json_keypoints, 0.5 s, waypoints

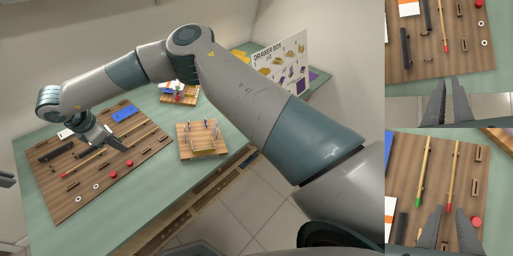R 547 150 56, 15 -27 -95, -86 -50 0, 26. L 448 425 123, 13 -23 -97, -86 -51 0, 13. Base. Camera 130 -15 576, 63 -16 -76, -24 -97 0
{"right": {"points": [528.6, 182.1, 169.6, 567.0, 161.4, 55.5, 526.9, 138.1, 55.6]}, "left": {"points": [432.0, 452.3, 239.1, 433.5, 416.8, 123.4, 461.7, 433.4, 123.3]}, "base": [0.0, 0.0, 0.000]}

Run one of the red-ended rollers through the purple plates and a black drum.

{"right": {"points": [529.0, 179.1, 167.0, 567.4, 158.4, 52.8, 527.3, 135.2, 53.0]}, "left": {"points": [432.3, 450.4, 239.9, 433.8, 414.9, 124.1, 462.0, 431.5, 124.0]}}
